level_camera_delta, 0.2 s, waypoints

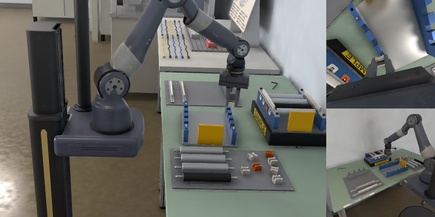R 293 652 1574, 0 100 -1, -96 0 29, 22. Base. Camera 756, 2 40 92, 100 -4 0

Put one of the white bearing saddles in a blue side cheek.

R501505540501480500478 B500500500
